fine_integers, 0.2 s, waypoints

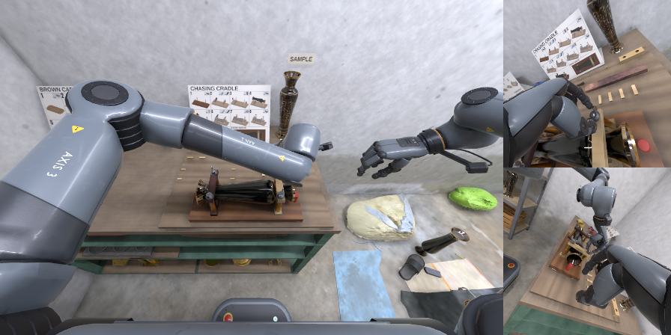R 463 -352 222, 5 24 -97, 17 95 24, 20, tips 17 21 124, 26 72 125, 6 44 75, -13 41 66. L 527 -90 170, -1 -1 -100, -93 -38 1, 14, tips 16 -25 123, 25 -67 125, 6 -44 75, -13 -40 67. Base. Head 0 47. Camera 130 0 602, 68 0 -73, 0 -100 0
46299,-35207,22187,2796,30770,3797,2018,1690,2099,12391,2577,7171,12503,560,4364,7494,-1316,4070,6620,52690,-9040,17042,25939,-17452,-59,1357,1632,-2542,12327,2534,-6709,12461,560,-4389,7520,-1309,-4011,6700,0,0,0,12,8213

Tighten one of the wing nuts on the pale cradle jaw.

46312,-35229,22195,2796,30771,3804,2010,1683,2110,12391,2600,7242,12469,560,4369,7437,-1318,4069,6630,52716,-9055,16158,25929,-17501,-64,1386,1627,-2544,12335,2506,-6732,12445,560,-4391,7530,-1317,-4022,6632,-1,0,-1,18,8212
